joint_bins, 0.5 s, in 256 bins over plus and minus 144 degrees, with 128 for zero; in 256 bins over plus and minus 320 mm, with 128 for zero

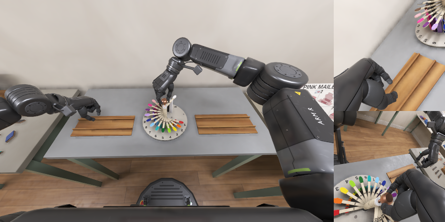R joints 94 17 -88 71 126 -81 -73, 461 13 1017, 0 0 -100, -57 82 0, 12, tips 15 28 124, 15 65 125, 7 45 63, -10 42 56, -22 42 51. L joints 101 87 -103 124 75 -52 22, 401 336 974, 0 0 -100, -94 34 0, 9, tips 15 -30 124, 15 -64 126, 7 -43 74, -10 -40 66, -21 -39 59. Torso joints 306. Base. Head 0 49. Camera 85 3 1392, 64 0 -77, 0 -100 0

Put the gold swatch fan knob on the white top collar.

128 128 128 128 128 128 128 0 128 128 128 128 128 128 128 128 128 128 128 128 128 128 128 128 128 128 128 128 128 128 24 128 128 128 128 128 128 128 128 128 128 128 128 128 128 128 128 128 128 128 128 128
